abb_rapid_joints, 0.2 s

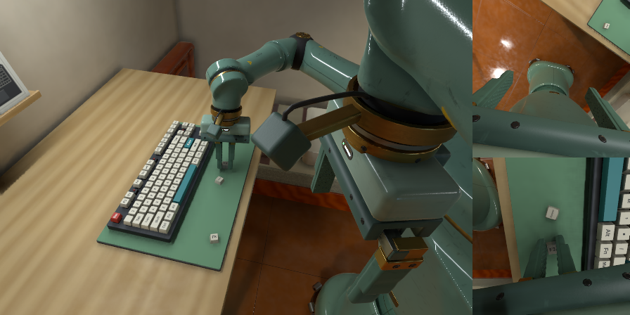R joints 114 71 -85 121 -115 104 -66, 506 -290 30, 3 17 -99, 99 -11 1, 16. L joints 158 26 -83 104 -91 129 -140, 411 76 292, 0 0 -100, 0 -100 0, 110. Torso joints 86. Base. Camera 533 227 537, -8 -72 -69, -100 8 3
T_ROB_R: MoveAbsJ [113.6,70.7,-84.7,120.8,-115.0,104.0,-66.0], vmax, fine, tool0;
T_ROB_R: g_MoveTo 15.5;
T_ROB_L: MoveAbsJ [157.6,25.5,-82.9,103.9,-90.7,129.2,-140.0], vmax, fine, tool0;
T_ROB_L: g_MoveTo 110.0;
Set_torso [86.4];
Set_base [0.0,0.0,0.0];

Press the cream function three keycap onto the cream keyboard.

T_ROB_R: MoveAbsJ [116.5,69.6,-83.3,119.5,-114.4,108.0,-65.5], vmax, fine, tool0;
T_ROB_R: g_MoveTo 13.2;
Set_base [-0.1,0.0,0.0];
